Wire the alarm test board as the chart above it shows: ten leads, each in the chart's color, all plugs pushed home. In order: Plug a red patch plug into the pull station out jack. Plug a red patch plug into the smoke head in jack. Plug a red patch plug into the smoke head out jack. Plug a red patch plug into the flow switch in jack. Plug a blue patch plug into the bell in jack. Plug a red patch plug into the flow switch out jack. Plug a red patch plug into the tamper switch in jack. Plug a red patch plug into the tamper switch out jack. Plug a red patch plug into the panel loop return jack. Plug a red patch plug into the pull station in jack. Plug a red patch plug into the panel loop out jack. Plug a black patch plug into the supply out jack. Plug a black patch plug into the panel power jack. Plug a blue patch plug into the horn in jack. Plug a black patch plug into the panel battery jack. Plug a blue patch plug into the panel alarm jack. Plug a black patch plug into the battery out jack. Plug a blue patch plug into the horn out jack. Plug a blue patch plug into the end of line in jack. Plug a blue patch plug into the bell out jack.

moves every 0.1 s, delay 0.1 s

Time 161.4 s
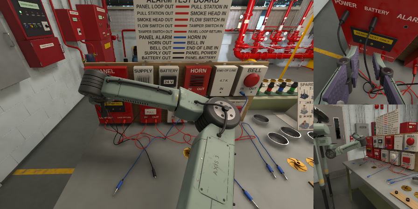C532 R440579379471567569592499540024e541558322

R515517459493455495500e541544483
R515520459494454494500e529545487
R515523460495454494500e517544492
R514524461496455493500
R514526461497455493500
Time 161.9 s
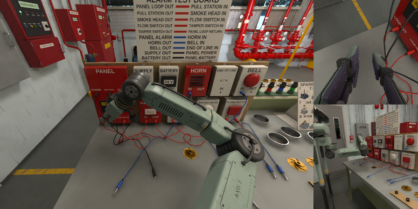C532 R448589357440577523535499594024e561580314

R514528461499455492500e494526504
R514529463500455492500e491518506
R513530464501455492500e488514508
R512531465502454492500e483514511
R512532466503453492500e481511512
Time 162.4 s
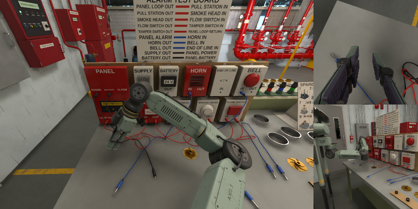C532 R456606336455586475450499587024e557594317

R512533468505454493500e488493509
R511538470505457495500e497482504
R511540474505465496500e501489501
R508536481503479498500e500506499
R505529489501491499500e502515497
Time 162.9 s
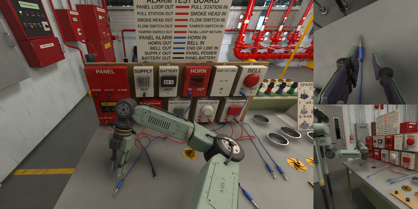C532 R462625322484591462407500538024e554593319

R502516496e501508498
hold
hold
hold
hold
R501511499501502500500
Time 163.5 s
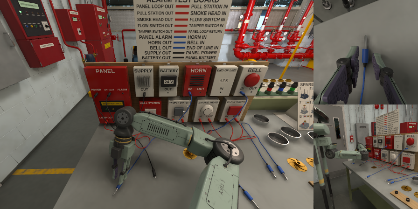C532 R462629321485591461407500536024e555595318

R502520499502503499500
R502521499
R500515499
R500509500
R500505501
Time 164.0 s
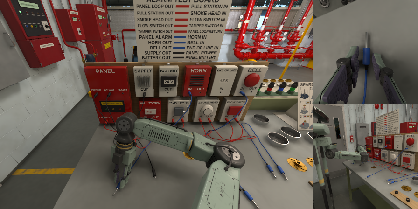C532 R462636321485592463408500539024e556599316

R500503501501500500476
hold
hold
hold
hold
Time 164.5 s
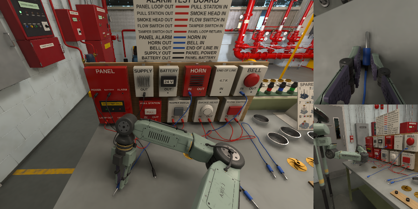C532 R463637321485592464408501539014e556599317

hold
hold
hold
R498490499
R497476497500501501500e499486503
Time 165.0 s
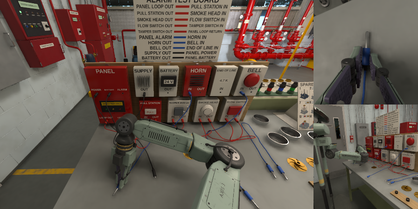C532 R463637321485592464408500539013e556599317

R497459498500504500500e498475505
R496448501500510500500e500470504
R495449507500523500500e507470498
R496454513499536500500
R496460518499544500500e516469487
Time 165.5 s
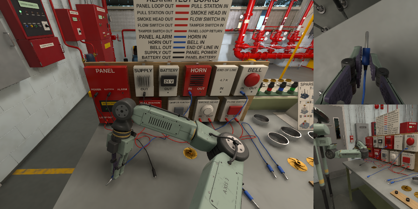C532 R461616321479592468415500553013e557587318

R496467520500546500500e518468484
R496473522500545500500e515467484
R496475526500546500500e511466485
R496476529500546500500e506462486
R496477530501546500500e500460488
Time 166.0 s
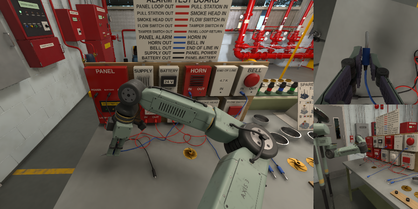C532 R459600332463592492480501598013e564570310

R496478531501545500500e495458489
R495480533500544500500e488466497
R495481536500544500500e481479507
R495482537500545500500e474495519
R496483538500545500500e468499524
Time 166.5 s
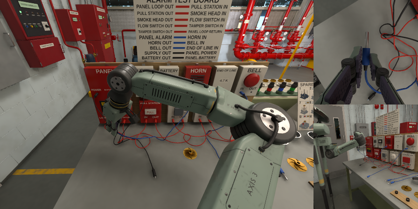C532 R456588351471593524564500577013e556552310

R495484541500544499500e463495524
R495484546501542499500e460487519
R495485551501538499500e456493520
R496488553501526500500e460499518
R496492553500515500500e465501515
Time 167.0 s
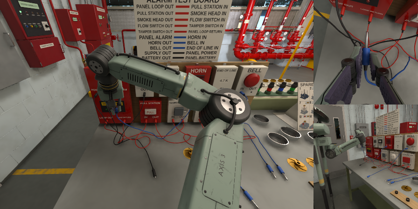C532 R454580372493593536598500520013e540549320

R498496544e475500510
R499498531
R500500516
hold
hold
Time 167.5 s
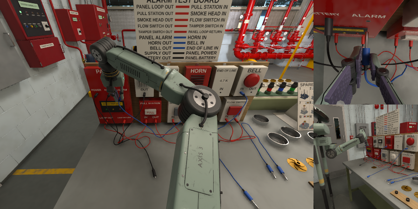C532 R453577392498593537600500506013e528550325

hold
R500501505500501500500
R500501509500502500500
R499501510
R500500509
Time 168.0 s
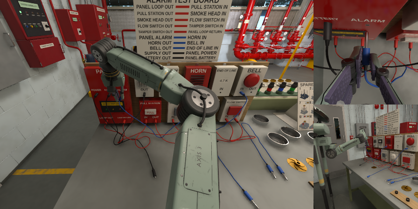C532 R453578393498593537600500505013e527550325

R500500509503500500500
R500500508507501500500
R500500505514502500500
R500500502520502501500e521509497
R500500500524501501500
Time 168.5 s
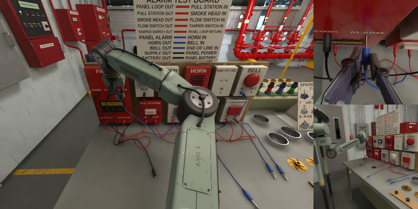C532 R453578397500587549600499503013e530552325

R500500500524501501500
R501501501522501501500
R501501502519500501500
R501502507511500501500
R501502512505500500500
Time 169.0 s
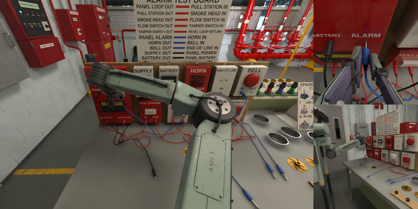C532 R453578397499564577600500501013e538554322

R501502516
R501503519
R501503516
hold
hold
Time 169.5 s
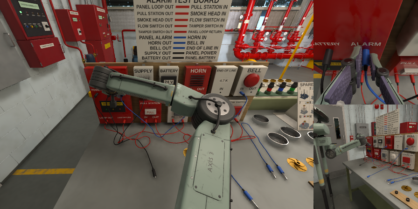C532 R453578402499562579600500501013e538555323

hold
R500502504500500500511
R499501501
R499501499
R500499495
R502497487e506494495
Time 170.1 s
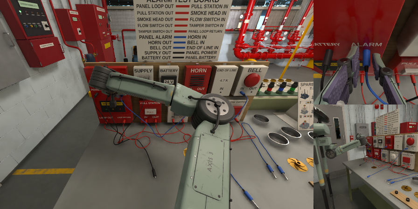C532 R453578401499562579600500501024e538555323

R504496477500497500500e514493491
R510498466498486500500
R516502461495474499500
R520507464494464498500
R519509468493458497500e554541471
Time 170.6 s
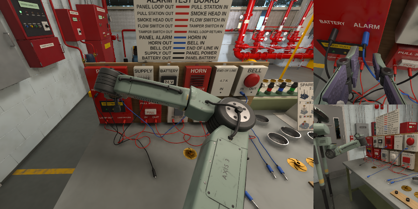C532 R457578388485564576598499520024e551557317

R518510472494455497500e541543475
R519512472494454496500
R519514474495454496500
R518516474496455495500
R519518473497455494500
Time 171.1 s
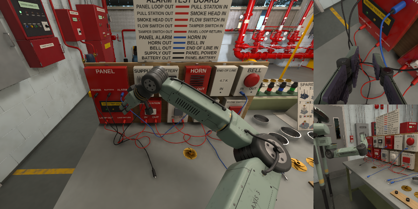C532 R467584372441573534549499587024e570583306

R519519472498454493500e490520510
R518520473499454493500e488511512
R518522474500454493500e486509513
R519523474501455493500e487503512
R519524474502454493500
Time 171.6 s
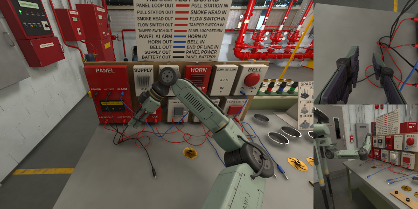C532 R476593359441580489480499598024e566589309

R518525475503455493500
R517525476504455494500e501454499
R517525476505454495500e508425491
R519524477506455495500e502430490
R517527480506455497500e493456495
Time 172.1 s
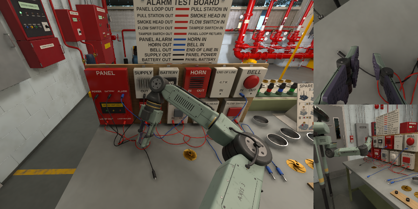C532 R485608346474587459415499553024e565577311

R517526482506455498500e494471497
R516530480506459499500e500483495
R515535482505466500500e504495495
R512534487503479501500e506506496
R507527493501492501500e506512498
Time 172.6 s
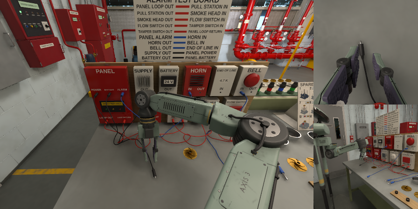C532 R494623335509592462403500477024e564563308

R503515497
R501505499
hold
hold
R500511499
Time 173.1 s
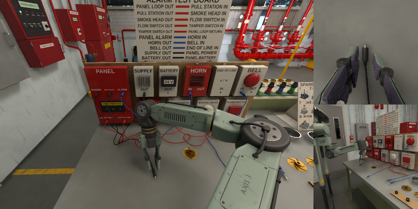C532 R496629334510592463403500474024e565565307

R501520499499500499500
R501521499
R501515500500500500500
R500509500
R500505500
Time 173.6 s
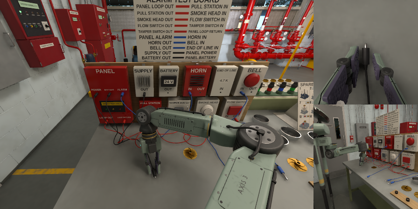C532 R496637333510592462403500474024e566570308

hold
hold
R500503501500500500476
Re500499500
hold
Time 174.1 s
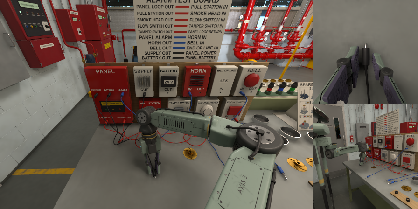C532 R496637333511592463403501474019e565570309

R499503500
hold
hold
hold
hold
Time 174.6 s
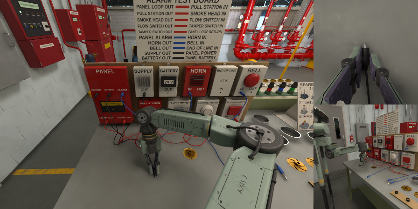C532 R496637334511592463403501474013e565570308

R499489498
R500474496499501501500e504487493
R504455497500507501500e504475488
R505446500500516500500e506469483
R506448505500530500500e509472479
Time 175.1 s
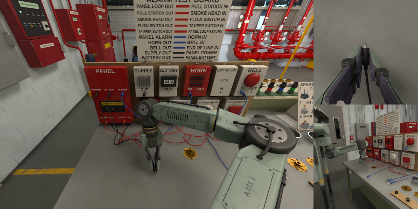C532 R497621333506592462401500484013e567561304

R506457509499542500500e512475474
R506467513499548500500e514480472
R506472515500550500500e517493473
R506476516501548500500e519507477
R507478518500550500500e518506476
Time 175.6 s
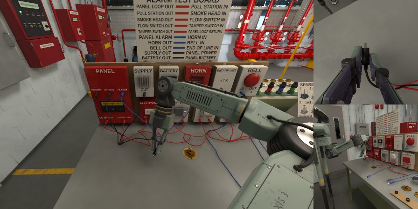C532 R500605338480593468416501555013e573553293

R508479519500549500500e516507478
R509480520500549500500e514503477
R509482521500549500500e511501479
R509482523500549500500e508497481
R510482524501549500500e505493483
